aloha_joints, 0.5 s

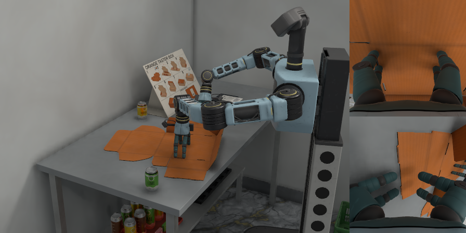R joints 83 72 -102 93 121 -63 -82, 457 -287 21, 0 54 -84, -1 84 54, 34, tips 19 -25 109, 19 25 109, -19 25 109, -19 -25 109. L joints 83 21 -96 82 -96 80 -27, 500 53 14, 1 0 -100, 1 -100 0, 112, tips 19 66 131, 19 -66 131, -19 -66 131, -19 66 131. Torso joints 614. Base. Camera 163 1829 922, 19 -90 -38, -98 -20 0
[1.445, 0.359, -1.675, 1.427, -1.671, 1.404, -0.473, 1.00, 0.019, 0.066, 0.131, 0.019, -0.066, 0.131, -0.019, -0.066, 0.131, -0.019, 0.066, 0.131, 1.445, 1.257, -1.772, 1.629, 2.109, -1.098, -1.435, 0.30, 0.019, -0.025, 0.109, 0.019, 0.025, 0.109, -0.019, 0.025, 0.109, -0.019, -0.025, 0.109, 0.614, 0.000, 0.000, 0.000]

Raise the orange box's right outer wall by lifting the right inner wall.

[1.429, 0.354, -1.684, 1.416, -1.679, 1.387, -0.480, 0.91, 0.018, 0.064, 0.132, 0.019, -0.061, 0.134, -0.019, -0.057, 0.134, -0.019, 0.061, 0.133, 1.417, 1.232, -1.779, 1.632, 2.098, -1.056, -1.424, 0.30, 0.019, -0.025, 0.109, 0.019, 0.025, 0.109, -0.019, 0.025, 0.109, -0.019, -0.025, 0.109, 0.614, 0.000, 0.000, 0.000]
